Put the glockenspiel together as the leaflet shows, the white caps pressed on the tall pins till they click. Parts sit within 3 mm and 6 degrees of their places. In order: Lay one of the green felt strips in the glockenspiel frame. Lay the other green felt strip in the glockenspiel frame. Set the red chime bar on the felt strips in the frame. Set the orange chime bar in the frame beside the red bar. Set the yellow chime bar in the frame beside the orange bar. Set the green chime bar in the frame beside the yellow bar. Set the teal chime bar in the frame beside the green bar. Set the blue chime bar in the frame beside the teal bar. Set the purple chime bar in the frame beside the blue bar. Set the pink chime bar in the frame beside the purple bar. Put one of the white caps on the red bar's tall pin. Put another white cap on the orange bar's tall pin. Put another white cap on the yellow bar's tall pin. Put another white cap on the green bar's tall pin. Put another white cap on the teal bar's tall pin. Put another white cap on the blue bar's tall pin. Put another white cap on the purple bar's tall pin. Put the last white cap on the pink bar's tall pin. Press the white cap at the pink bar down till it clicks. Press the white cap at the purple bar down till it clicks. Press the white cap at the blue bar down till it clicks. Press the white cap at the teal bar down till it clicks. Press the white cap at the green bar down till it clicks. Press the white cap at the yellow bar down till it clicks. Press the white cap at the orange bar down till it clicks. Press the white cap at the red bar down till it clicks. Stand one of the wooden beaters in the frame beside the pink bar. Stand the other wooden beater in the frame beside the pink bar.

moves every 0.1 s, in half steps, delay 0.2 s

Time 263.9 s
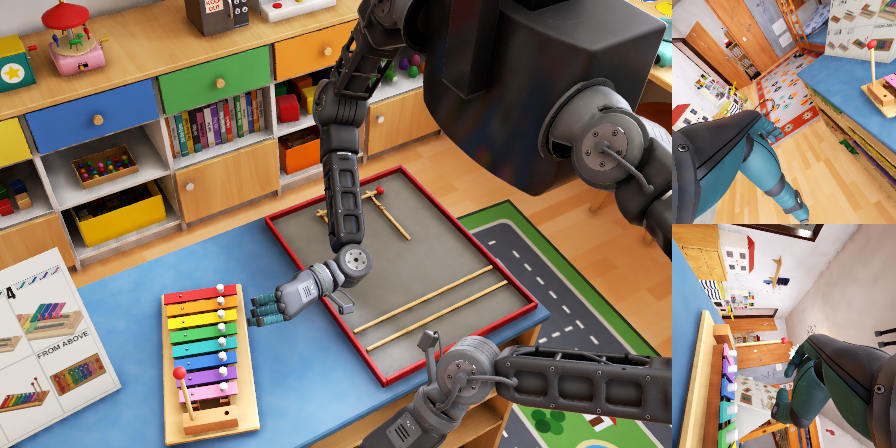C545 R467761454407537496480442421010t517529606i518565608m506544574r490541565e509715557 L521732361500600500586500550096t515512623i521394624m504394625r487393622e626653350

R535510568474528489500
R533510567474528491500
R535510568474528491500
R537510568474528489500
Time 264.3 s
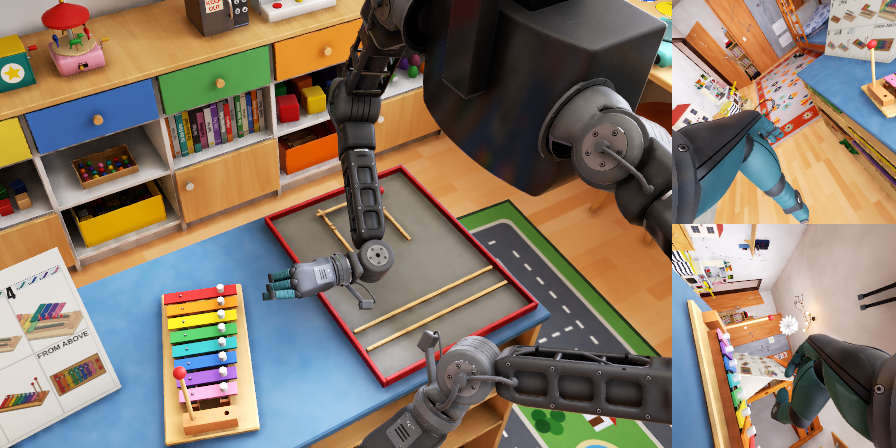C545 R473763467410544505463432437010t517529606i518565607m506544574r490541565e515715560 L521732361500600500586500550096t515512623i521394624m504394625r487393622e626653350

R535510568474528489500
R533510569474530489500e532496519
R533508567474528489500
R533508567474528489500
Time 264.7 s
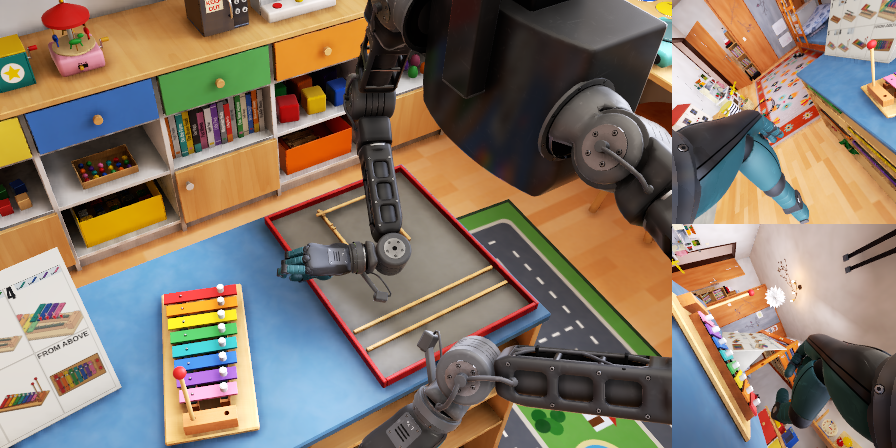C545 R480765481416553513446426460010t517529606i518565607m506544574r490541565e523715565 L521732361500600501586500550096t515512623i521394624m504394625r487393622e626653350

R534510570474528489500
R534510570474528489500e553490527
R534510570476528489500e570484530
R534510570476530489500e575480529
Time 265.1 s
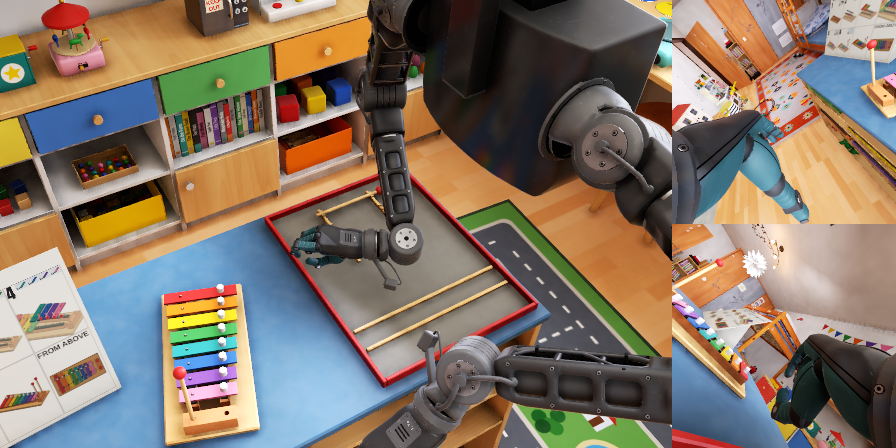C545 R488767498426564519433426489010t517529606i518565607m506544574r490541565e533713572 L521732361500600500586500550096t515512623i521394624m504394625r487393622e626653350

R534508570474530491500e558478529
R533508569474528491500e558474529
R532508571474528489500e556468530
R536510572474528489500e543466531
